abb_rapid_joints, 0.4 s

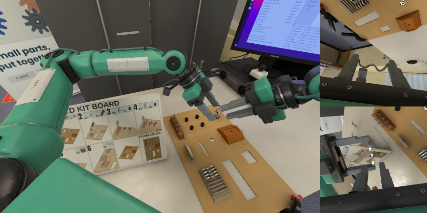R joints 100 47 -90 120 -64 51 68, 483 -32 1079, -1 71 -71, 0 -71 -71, 24. L joints 90 42 -83 116 107 -53 -20, 502 9 1052, 0 -71 -70, 100 0 0, 62. Torso joints 592. Base. Camera 130 34 1387, 65 30 -70, 42 -91 0
T_ROB_R: MoveAbsJ [100.3,46.5,-89.6,119.5,-64.4,50.8,67.8], vmax, fine, tool0;
T_ROB_R: g_MoveTo 24.2;
T_ROB_L: MoveAbsJ [90.3,42.5,-82.6,116.5,107.5,-53.2,-19.6], vmax, fine, tool0;
T_ROB_L: g_MoveTo 62.4;
Set_torso [591.9];
Set_base [0.0,0.0,0.0];

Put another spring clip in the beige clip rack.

T_ROB_R: MoveAbsJ [100.0,44.5,-90.9,119.5,-67.4,49.1,69.8], vmax, fine, tool0;
T_ROB_L: g_MoveTo 58.4;
